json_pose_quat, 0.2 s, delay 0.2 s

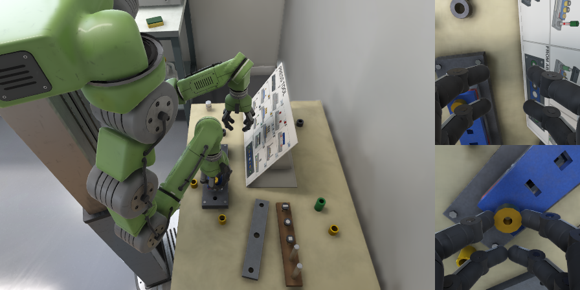R 244 -88 82, 4 -6 -100, 90 45 0, 19, tips 18 -17 146, 18 18 147, -18 7 143, -18 -7 143. L 389 85 149, 0 0 -100, 88 -48 0, 33, tips 19 25 147, 18 -24 146, -18 -24 147, -18 24 146. Base. Camera 113 -603 927, 17 62 -77, 94 -32 -5
{"right": {"position": [0.244, -0.088, 0.082], "rotation": [0.032, 0.526, 0.849, -0.017], "gripper": 0.019, "thumb": [0.018, -0.017, 0.146], "index": [0.018, 0.018, 0.147], "middle": [-0.018, 0.007, 0.143], "ring": [-0.018, -0.007, 0.143]}, "left": {"position": [0.389, 0.085, 0.149], "rotation": [0.001, 0.859, 0.512, -0.002], "gripper": 0.033, "thumb": [0.019, 0.025, 0.147], "index": [0.018, -0.024, 0.146], "middle": [-0.018, -0.024, 0.147], "ring": [-0.018, 0.024, 0.146]}, "base": [0.000, 0.000, 0.000]}

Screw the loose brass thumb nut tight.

{"right": {"position": [0.236, -0.090, 0.081], "rotation": [0.026, 0.715, 0.699, -0.024], "gripper": 0.004, "thumb": [0.018, -0.009, 0.143], "index": [0.017, 0.004, 0.142], "middle": [-0.018, 0.006, 0.142], "ring": [-0.018, -0.005, 0.142]}, "left": {"middle": [-0.018, -0.024, 0.146]}}
